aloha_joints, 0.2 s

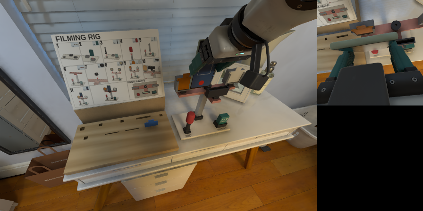R joints 51 106 -75 109 -97 72 -133, 845 89 1097, 58 18 -79, 30 -96 0, 70. Torso joints 330. Base. Head 4 44. Camera 524 200 1255, 71 5 -70, 7 -100 0
[0.885, 1.844, -1.301, 1.909, -1.694, 1.261, -2.315, 0.75, 0.330, 0.000, 0.000, 0.000, 0.067, 0.772]

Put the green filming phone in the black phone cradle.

[0.969, 1.801, -1.301, 1.852, -1.672, 1.230, -2.466, 0.62, 0.330, 0.000, 0.000, 0.000, 0.068, 0.772]
